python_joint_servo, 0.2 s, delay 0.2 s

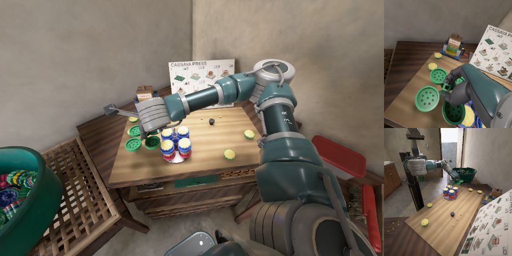R joints 102 43 -102 125 -127 74 -63, 517 -29 166, 13 34 -93, 94 -34 0, 16, tips 15 31 124, 23 63 125, 7 62 125, -10 41 58, -21 41 52. Torso joints 682. Base. Head -28 46. Camera 125 -41 554, 61 -32 -72, -47 -88 0
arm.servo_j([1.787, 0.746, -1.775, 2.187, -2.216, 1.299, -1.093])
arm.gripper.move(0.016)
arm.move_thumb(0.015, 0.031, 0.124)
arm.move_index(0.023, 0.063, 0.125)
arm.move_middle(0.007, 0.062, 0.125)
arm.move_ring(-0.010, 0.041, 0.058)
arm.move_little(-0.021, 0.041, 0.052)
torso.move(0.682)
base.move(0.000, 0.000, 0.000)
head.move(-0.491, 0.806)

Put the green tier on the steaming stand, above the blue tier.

arm.servo_j([1.927, 1.031, -1.732, 2.294, -2.030, 1.282, -1.316])
arm.gripper.move(0.001)
arm.move_thumb(0.016, 0.048, 0.119)
arm.move_index(0.022, 0.055, 0.123)
arm.move_middle(0.006, 0.054, 0.122)
arm.move_ring(-0.011, 0.042, 0.057)
arm.move_little(-0.022, 0.042, 0.051)
head.move(-0.490, 0.806)
